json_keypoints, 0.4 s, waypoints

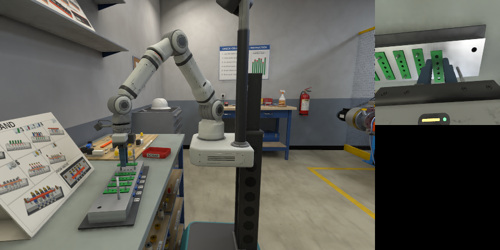R 406 395 73, 0 0 -100, 18 -98 0, 21. Base. Camera 89 1102 347, 9 -98 -18, -100 -9 -2
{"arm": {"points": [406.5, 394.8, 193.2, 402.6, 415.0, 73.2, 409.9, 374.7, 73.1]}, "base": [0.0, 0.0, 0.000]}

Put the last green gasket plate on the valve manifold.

{"arm": {"points": [407.3, 395.1, 174.2, 404.3, 409.7, 54.2, 409.6, 380.5, 54.2]}}
